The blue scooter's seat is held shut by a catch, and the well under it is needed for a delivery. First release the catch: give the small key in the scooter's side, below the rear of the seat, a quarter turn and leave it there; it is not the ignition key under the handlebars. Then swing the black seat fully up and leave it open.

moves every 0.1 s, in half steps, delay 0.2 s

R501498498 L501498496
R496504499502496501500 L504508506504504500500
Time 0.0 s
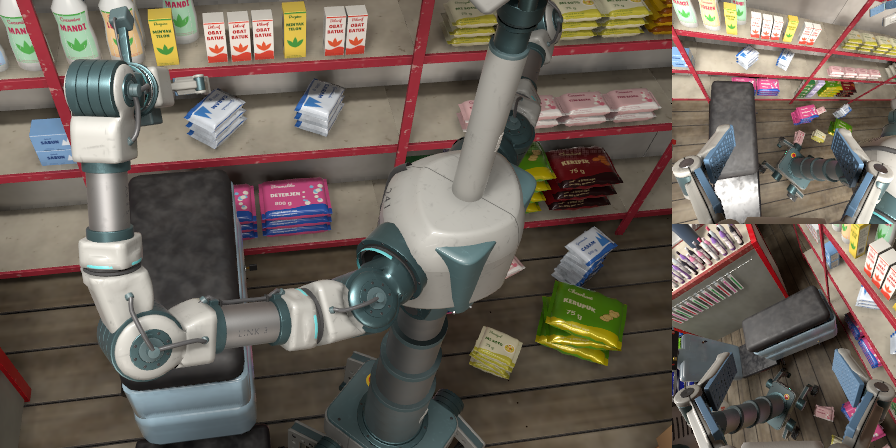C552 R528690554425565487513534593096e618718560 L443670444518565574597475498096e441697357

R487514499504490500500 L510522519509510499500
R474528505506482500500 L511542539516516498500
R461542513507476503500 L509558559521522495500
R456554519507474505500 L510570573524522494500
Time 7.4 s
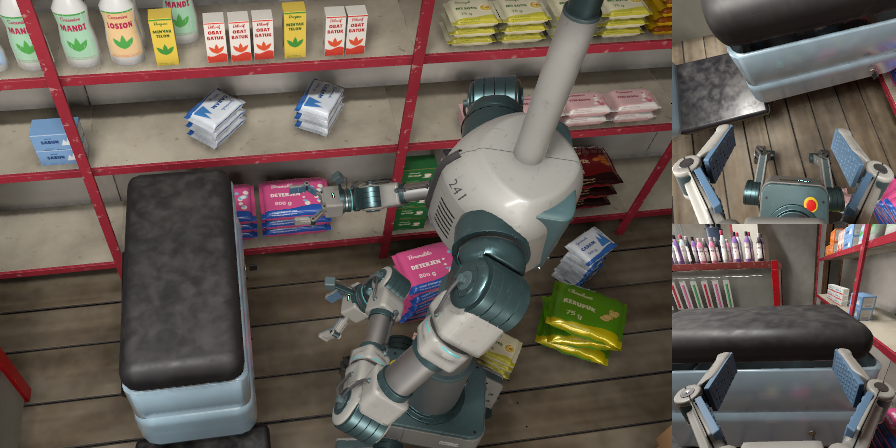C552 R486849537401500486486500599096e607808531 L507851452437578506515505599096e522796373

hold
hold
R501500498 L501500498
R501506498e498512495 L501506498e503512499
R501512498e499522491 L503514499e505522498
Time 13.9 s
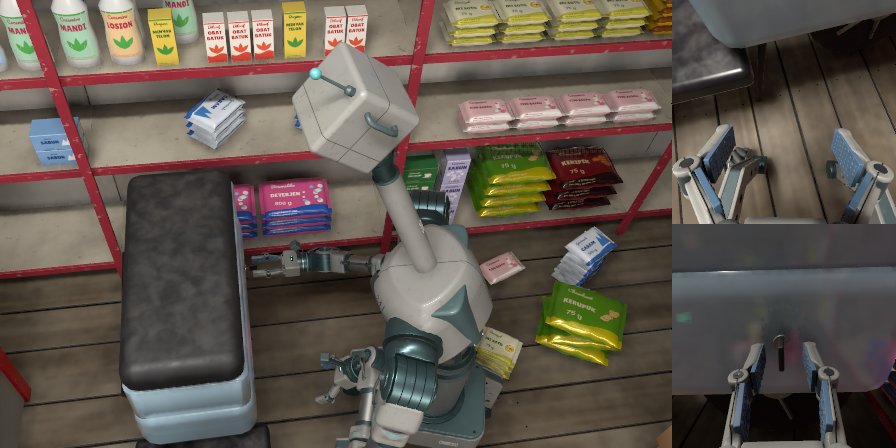C552 R457944551401500487487500599040e573904530 L507942452437578506515505599096e529899371

R503498499500500500460
hold
hold
hold
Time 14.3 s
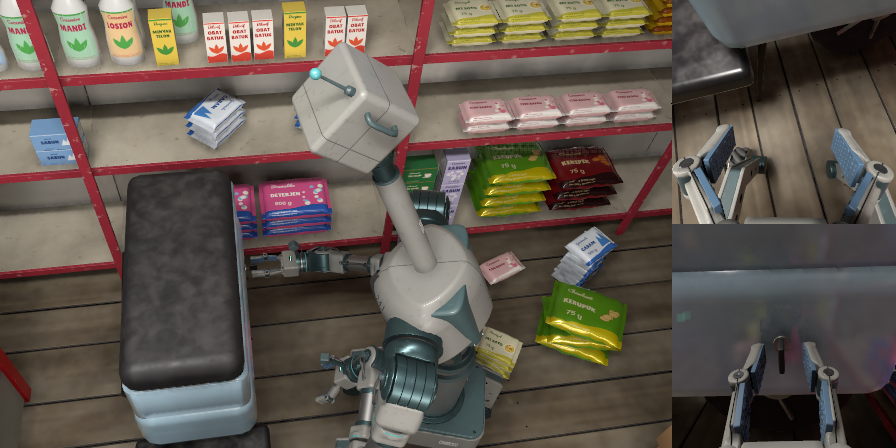C552 R457944551401500487487500599036e573904530 L507942452437578506515505599096e529899371

hold
hold
hold
hold
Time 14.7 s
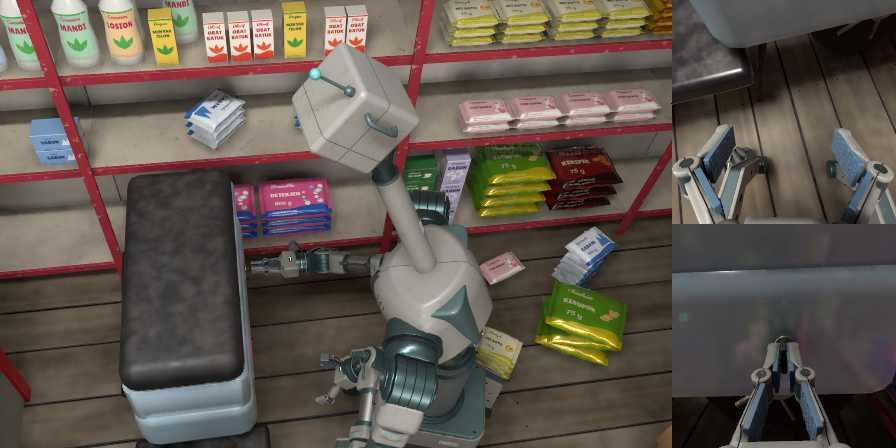C552 R457944550401500487487501599006e573904529 L507942452437578506515505599096e529900371

R501496503472500495500
R501496503439500491500
R501496503414500488500
R501498503400500487500
R502498501394498485500
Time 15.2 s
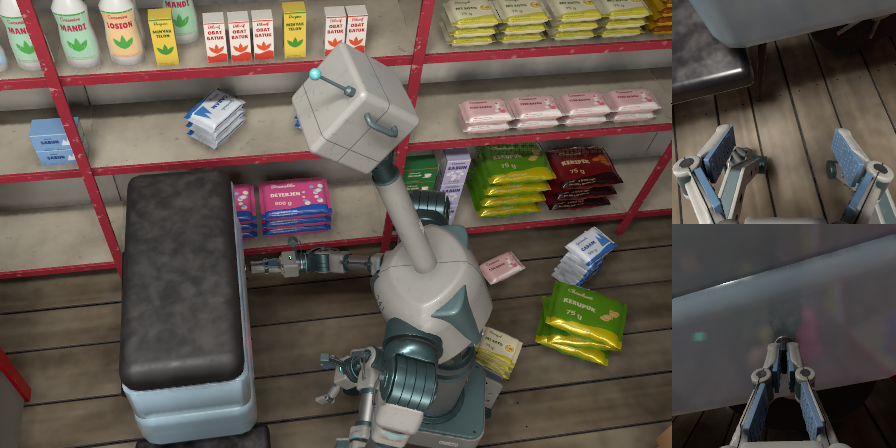C552 R457944550401500487488530595006e574904531 L507942452437578506515505599096e529900371

R502498501394498485500
R502498501399498484500
R502500501407496485500
R504500501425496488500
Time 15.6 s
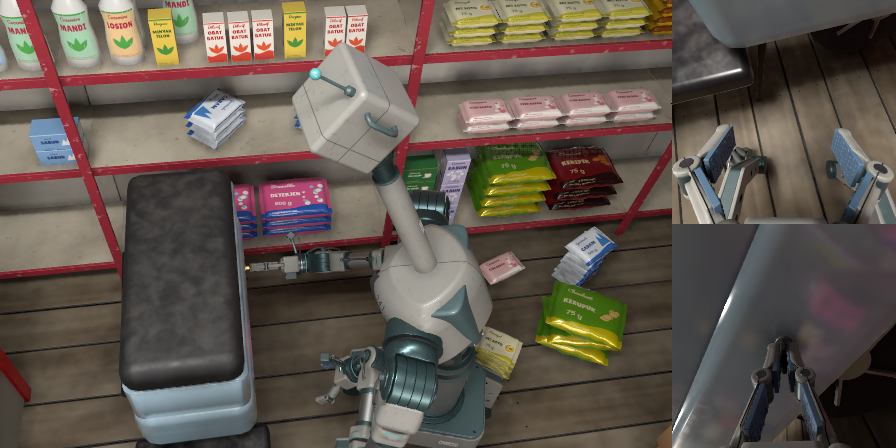C552 R457944550401500488494589546006e575902536 L507942452437578506515505599096e529899371

R504500501447496492500
R504500501472498495500
hold
hold
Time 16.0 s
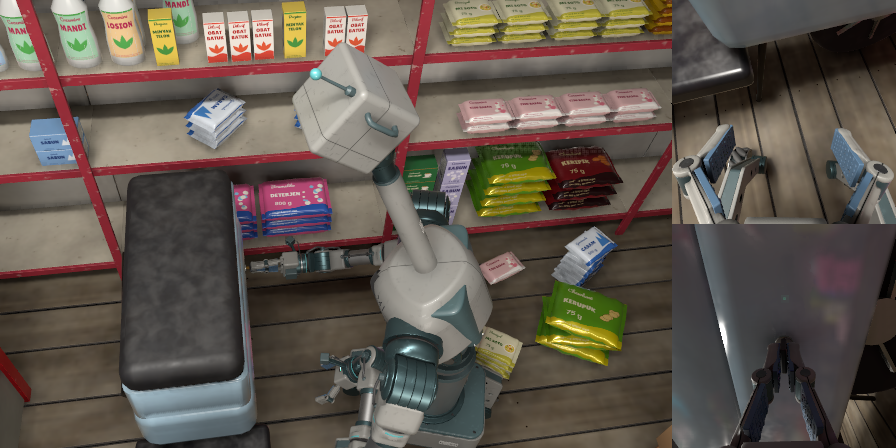C552 R457944551401499488499600499006e575901541 L507942452437578506515505599096e529899371

R502500501496498499524
hold
R503498499
hold
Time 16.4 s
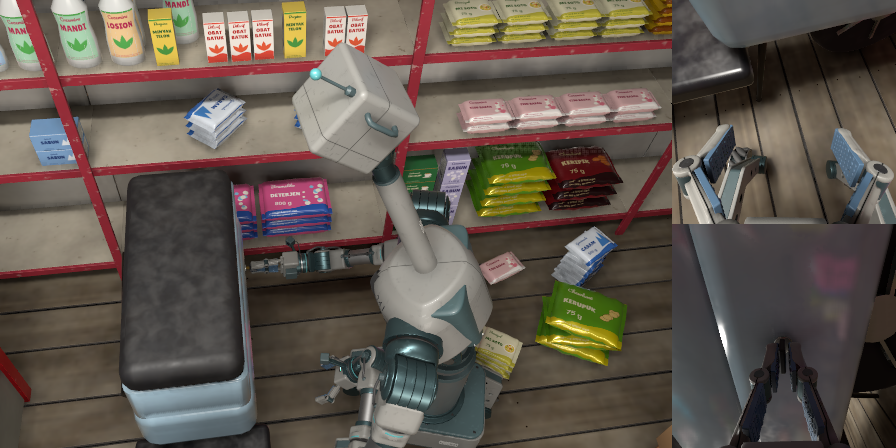C552 R457944551401500487500600498016e575901542 L507942452438578506515505599096e529899371

R505496498
R525496501503500499500
R546494507
R553482518504500501500
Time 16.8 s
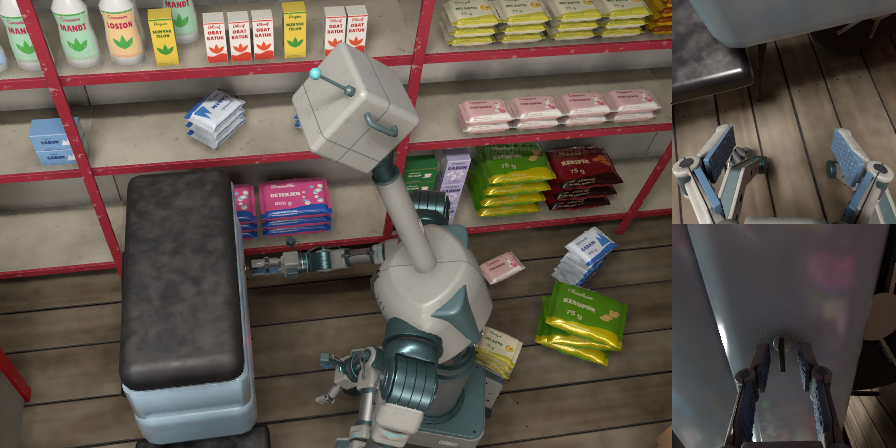C552 R458944551401500487500600497030e576900542 L507942452437578506515505599096e529899371

R543466532504500501470
R515446549
R489426562
R476418568
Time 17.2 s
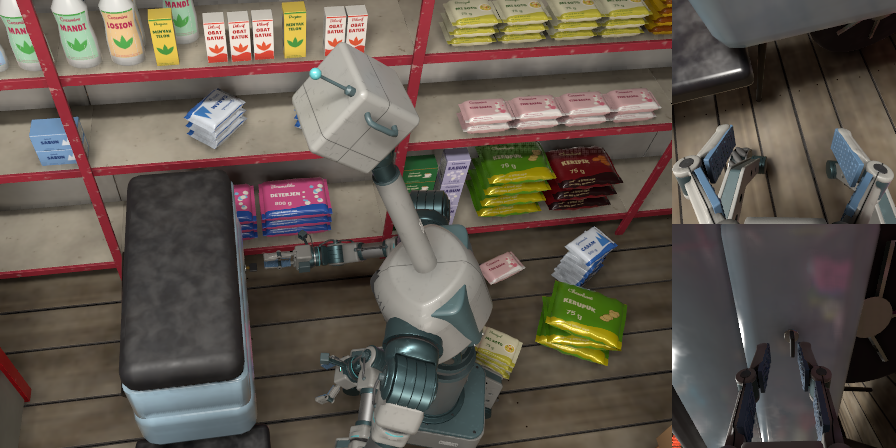C552 R468940556401501487501600500025e586898545 L507942452437578506515505599096e529900371

R475422563
R479434554
R485450539
R492470521
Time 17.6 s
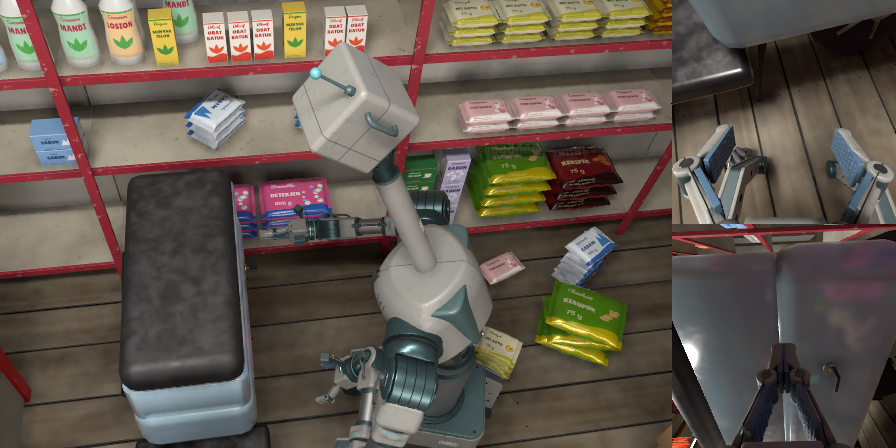C552 R462924571401501487501600500000e586891558 L507942452437578506515505599096e529899371

hold
hold
hold
R500492500 L500494500
R500480500e495488502 L498484499e506490500
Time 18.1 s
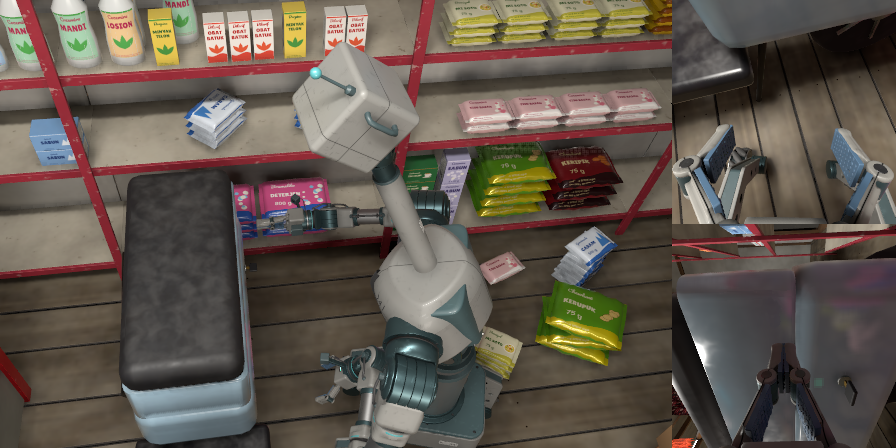C552 R460919575401500487500600500000e585888563 L507942452437578506515505599096e529899371

R498466499501500503500e494478500 L496472499e511478500
R501454498e493470495 L498460499501500503500e513464501
R501452498e496464494 L500454500e511458500
R500442500e498458499 L500446500e510456502
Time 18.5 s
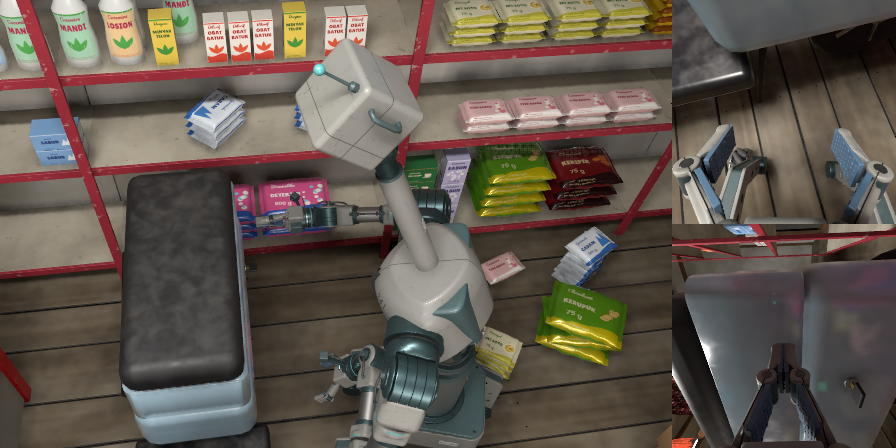C552 R460915575401499487499600500000e585885563 L506939452437578506515505599096e530897370

R501444498500500500500e497458501 L501448498e508456501
R501452498e496460499 L501454498e506456502
R501456498e494460498 L501458498e506456502
R501456498e495460496 L500456500e506456502
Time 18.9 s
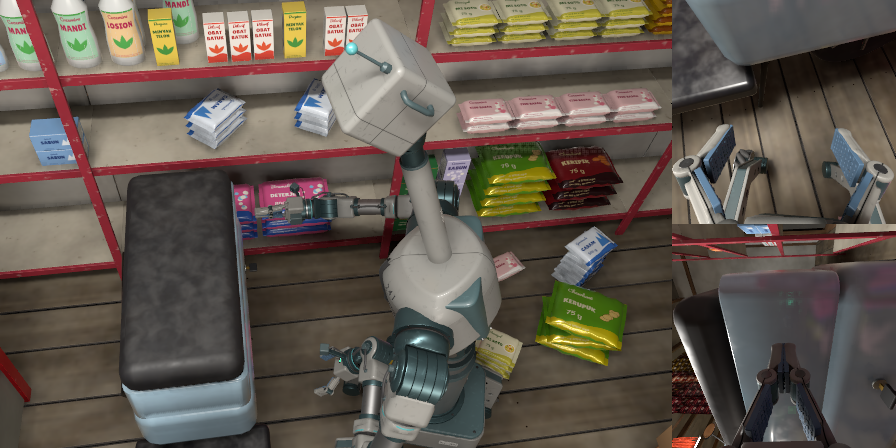C552 R460904575401499487499600500000e585876563 L506928453437577506515504599096e532888370

R503456499e497460497 L501454498e506456502
R503454499e496460499 L501454498e504456501
R503456499e496460499 L501458498e504456501
R501458498e494460498 L503460499e504458501
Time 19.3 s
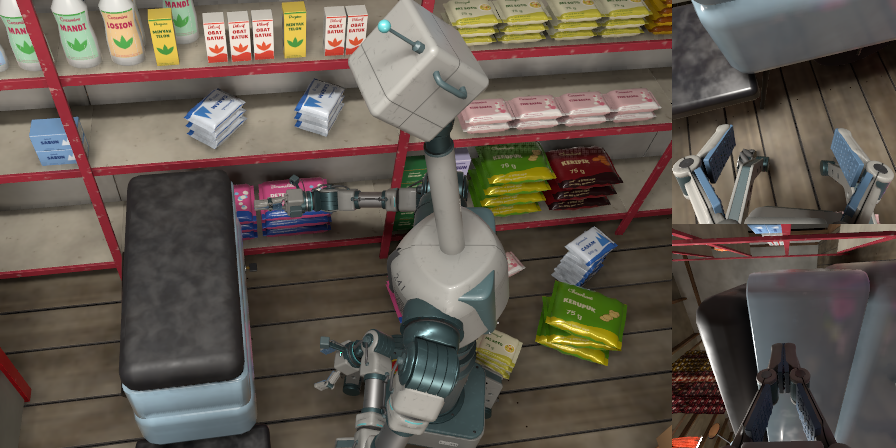C552 R460895575401499487499600500000e585868562 L506919453437577506515505599096e534878370

R501460498e495462496 L503460499e504458501
R501460498e495462496 L501460498e504458501
R503460499e497460497 L501460498e504458501
R503458499e497460497 L503458497e504458501
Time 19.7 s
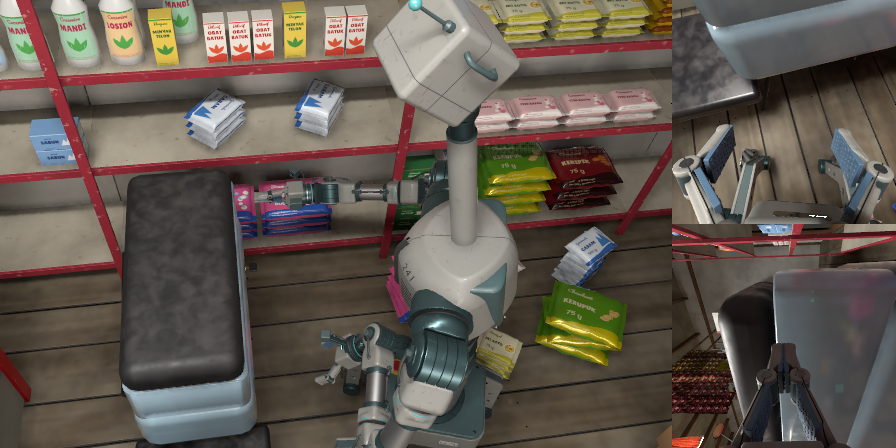C552 R460886575401499487499600500000e585857561 L506909453437577506515505599096e535867370

R503458499e497460497 L504458500e504458501
R503458499501500498500e497460497 L503460499e506458502
R503460499e497460497 L503460499e506458502
R503464499e493460495 L503464497499500497500e506458502
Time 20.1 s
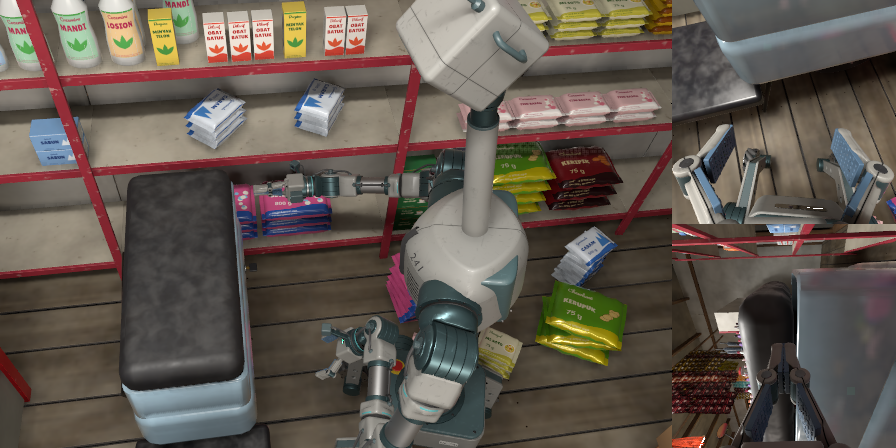C552 R460877575401499487499600500000e585848560 L506901453437577506515505599096e536857370

R503474499e491464490 L503472497e506458502
R501484498e492478493 L503484499e506474502
R501494498e495494496 L503494499
hold
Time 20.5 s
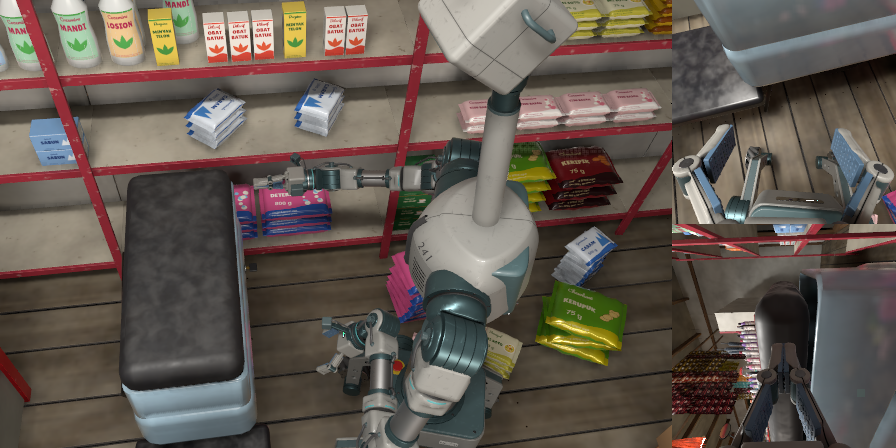C552 R460872575401500487500600500000e584842559 L507895452437578506515505599096e537850370

hold
hold
hold
R488494498
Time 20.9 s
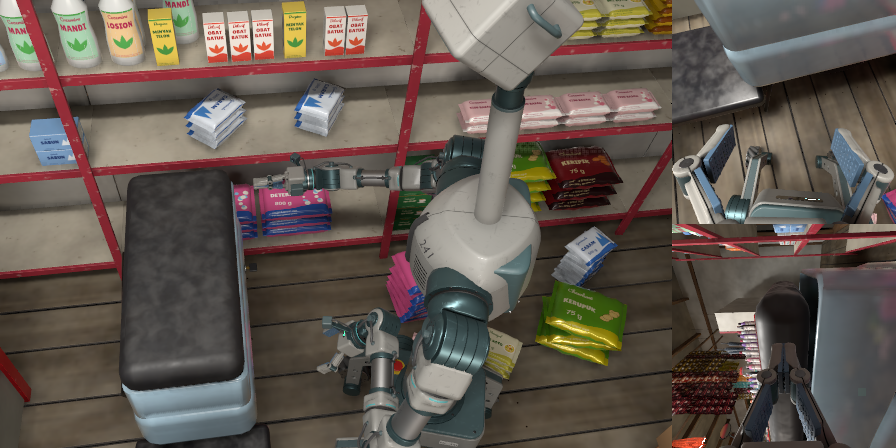C552 R460872575401500487500600500000e584842559 L507895452438578506515505599096e538850370

R473492498
R455492500501500498500
R449490499
R453490499
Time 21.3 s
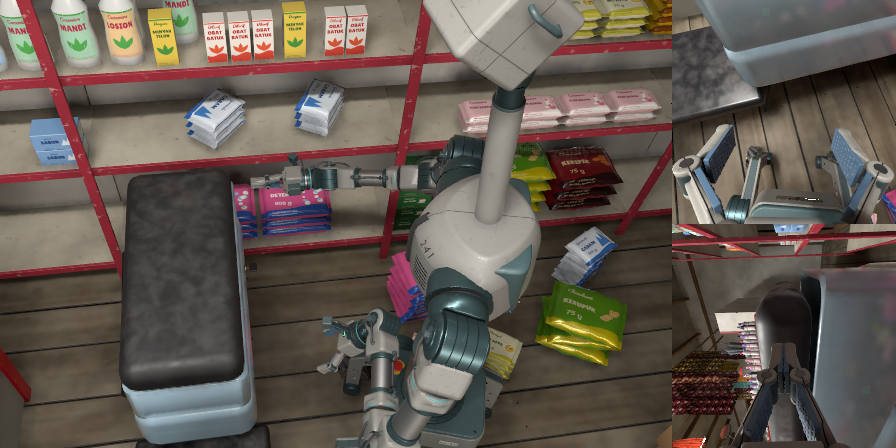C552 R457871575401500487500600500000e581842559 L507895452437578506515505599096e538850370

R464492499
R475494499
R482494497500502500500
R486496497
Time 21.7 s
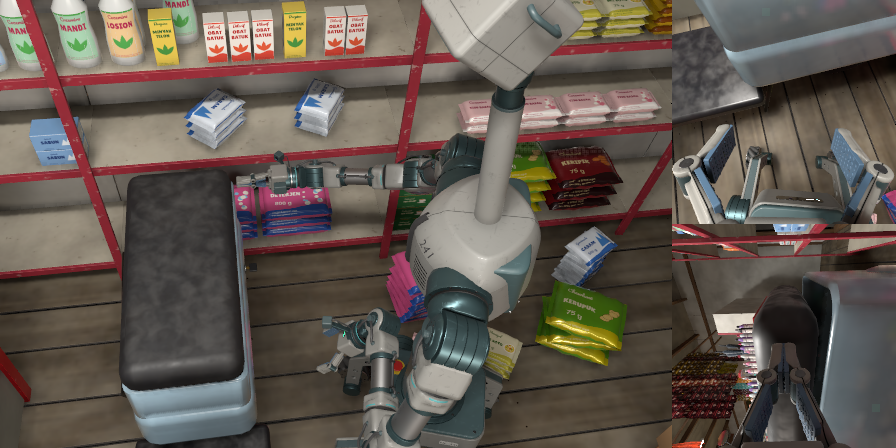C552 R447871575401500487500600500000e571840558 L507895452437578506515505599096e538849370

R489494496
R494494498
L501498498
R494494498
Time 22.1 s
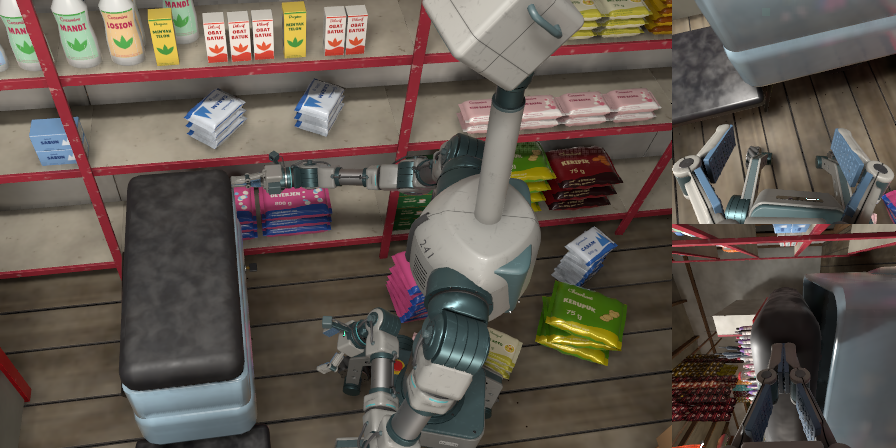C552 R444871575401500487500600500000e568840558 L507894452437578506515505599096e538850370

hold
R493494497
R488494498
R482492495
R481482495502500501500
R481468493506500502500
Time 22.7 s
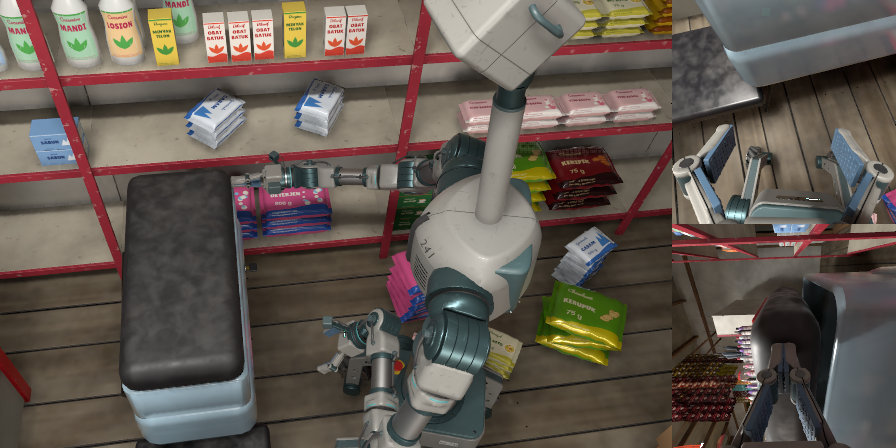C552 R444871575401501487501600500000e567840558 L507894452437578506515505599096e538849370

R480446490509498504500
R480426486511496504500
R482406480515496506500
R484392475517494507500
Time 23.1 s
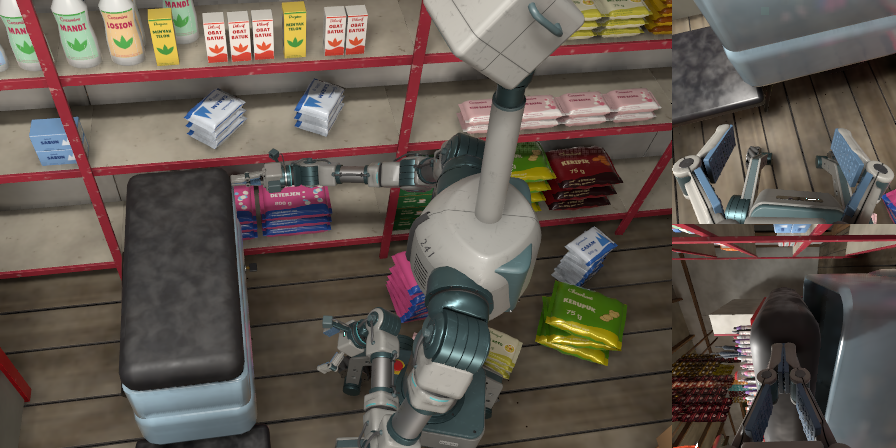C552 R444866575401502487502600504000e571838562 L507894453437578506515505599096e538849370

R484386468519492507500
R487382463519492507500
R489384457521492508500
R490386453521490506500
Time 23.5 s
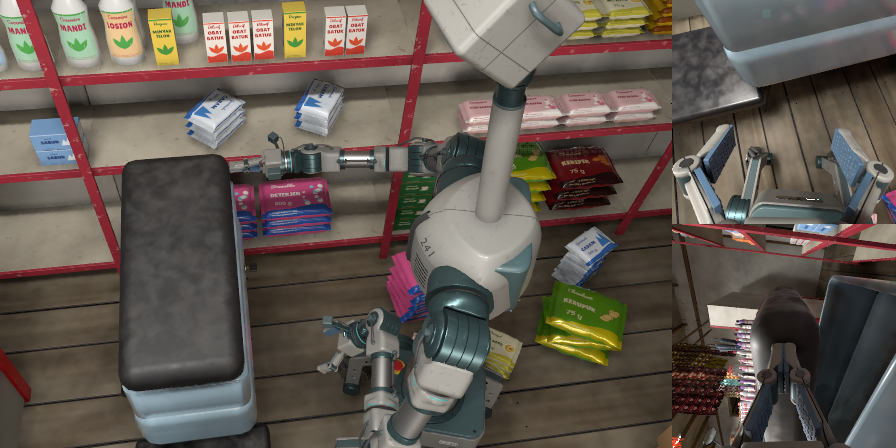C552 R444847572401502486500599517000e576830572 L507894453437578506515505599096e538849369

R492388450519488505500
R493390446519488505500
R495394442521488506500
R496396438521486506500
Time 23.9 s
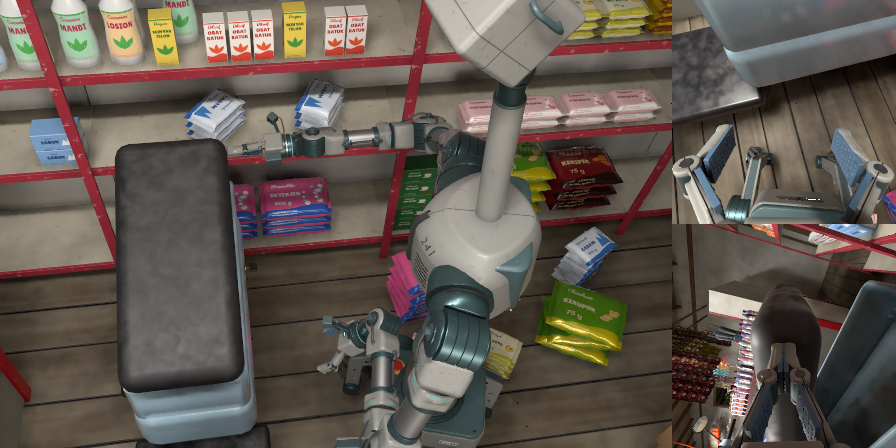C552 R444824565401501483496595531000e577814583 L507894453437578506515505599096e538849369

R498400435519486505500
R501402432519486505500
R502404428521484508500
R502406430521486508500
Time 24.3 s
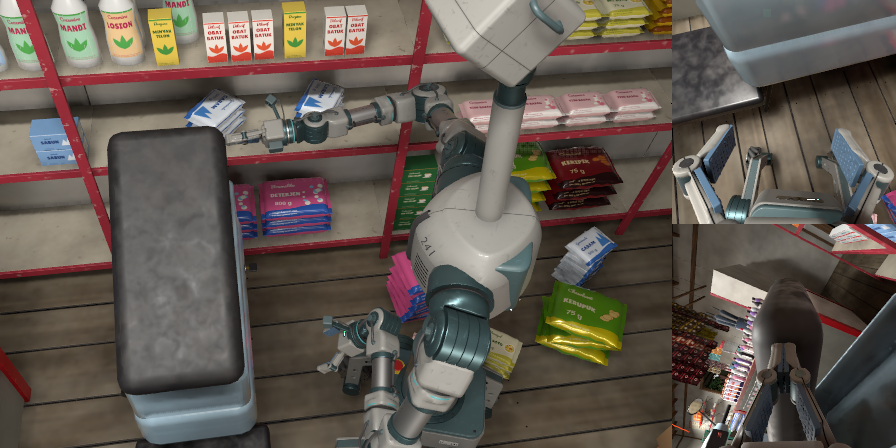C552 R445804555403501477491589544000e574795591 L507895452437578506515505599096e538849369

R502408428519486507500
R504408424519486507500
R503412420521488508500
R503416420521488508500
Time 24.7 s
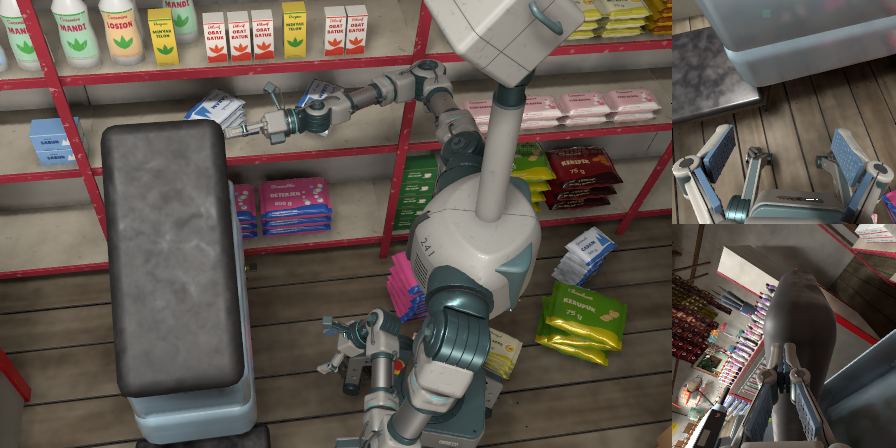C552 R447788544405501470484583554000e571785593 L507895452437578506515505599096e538849369

R505420416519486507500
R506424414519488507500
R505428410520488510500
R506430408520488510500
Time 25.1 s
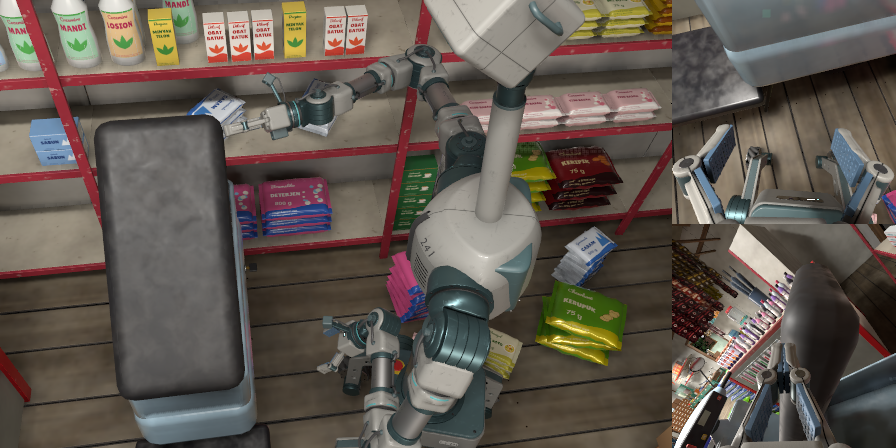C552 R449771528407501463475573563000e565774593 L507895452437578506515505599096e538849369

R508438413518488509500e455452483
R516440416518490509500e458452481 Le500498504
R518442415518490509500
R515448411518490509500
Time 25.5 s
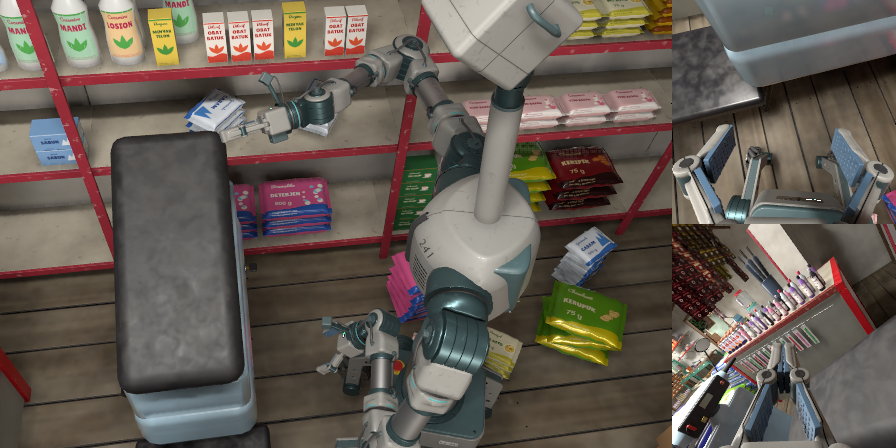C552 R450756509411500455465562570000e555764590 L507895452437578506515505599096e538849369

R511450410517490511500
R513454406517490511500
R515456405517490511500
R516460403517490511500
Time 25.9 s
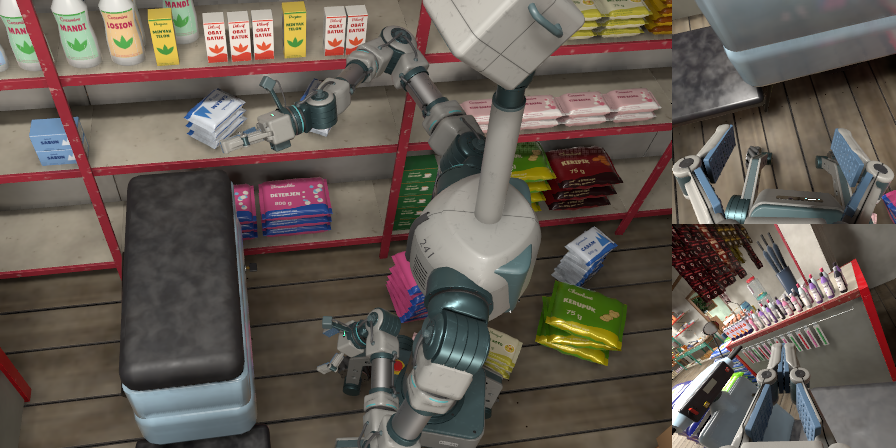C552 R453744488414500448454548575000e542752582 L507895452437578506515505599096e538849370

R515464401517490511500e450450446
R515468401517490511500e453448439
R515472401516492513500
R514476398516492513500
